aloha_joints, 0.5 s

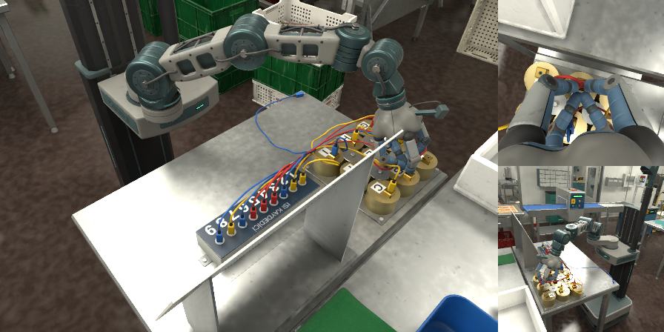R joints 18 -54 59 38 18 57 139, 770 270 85, 43 11 -90, -43 -85 -31, 7, tips 0 -17 156, 18 0 157, 0 9 152, -9 0 152. Torso joints 553. Base. Camera 1009 -427 717, -53 46 -71, 66 75 -1
[0.311, -0.939, 1.034, 0.658, 0.305, 1.001, 2.433, 0.04, 0.000, -0.017, 0.156, 0.018, 0.000, 0.157, 0.000, 0.009, 0.152, -0.009, 0.000, 0.152, 0.553, 0.000, 0.000, 0.000]

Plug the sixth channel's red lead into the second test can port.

[0.308, -0.931, 1.059, 0.658, 0.289, 0.992, 2.445, 0.00, 0.000, 0.006, 0.142, -0.018, 0.000, 0.132, 0.000, -0.014, 0.135, 0.014, 0.000, 0.136, 0.553, 0.000, 0.000, 0.000]
